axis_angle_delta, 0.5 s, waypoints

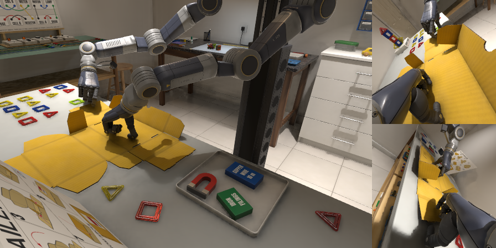R 580 -386 811, 25 8 -96, 35 92 16, 29, tips 17 17 107, 16 78 108, 6 44 74, -10 40 66, -22 39 60. L 618 -112 799, 1 0 -100, -34 94 0, 30, tips 16 -16 107, 16 -78 107, 6 -44 74, -10 -41 66, -22 -39 60. Base. Camera 961 497 1209, -65 -60 -47, -69 72 3

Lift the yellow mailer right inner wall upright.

right position: -0.2 2.9 0.4; rotation: 0.91 -0.41 -0.04 2.5; gripper: 2.9; thumb: 0.0 0.0 0.0; middle: 0.0 0.0 0.0; ring: 0.0 0.0 0.0; little: 0.1 0.0 0.0
left position: -0.6 0.4 -1.6; rotation: 0.67 0.73 -0.17 1.5; gripper: 2.9; thumb: 0.1 0.1 -0.1; index: 0.0 0.3 0.2; middle: 0.0 0.0 0.0; ring: 0.0 0.1 0.0; little: 0.0 0.0 0.0
base: 0.0 0.0 0.0
